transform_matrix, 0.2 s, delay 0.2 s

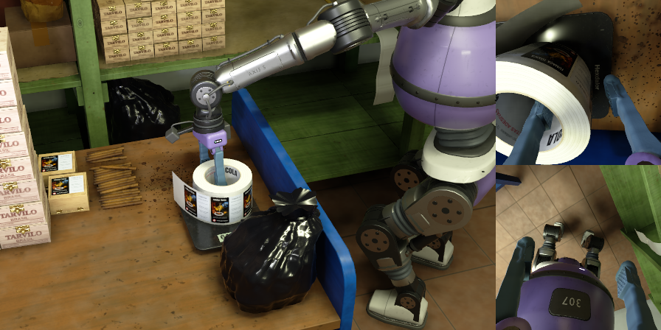R 375 35 297, 0 0 -100, 0 -100 0, 100. L 359 772 73, -10 7 -99, 82 -56 -12, 62. Camera -321 1921 1044, 37 -73 -58, -89 -46 1
right matrix: 1.000 0.000 0.000 0.375 0.000 -1.000 0.000 0.035 0.000 0.000 -1.000 0.297; gripper: 0.100
left matrix: 0.568 0.817 -0.100 0.359 0.823 -0.563 0.073 0.772 0.003 -0.124 -0.992 0.073; gripper: 0.062

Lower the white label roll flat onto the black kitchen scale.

left matrix: 0.568 0.817 -0.101 0.359 0.823 -0.563 0.073 0.771 0.003 -0.124 -0.992 0.108
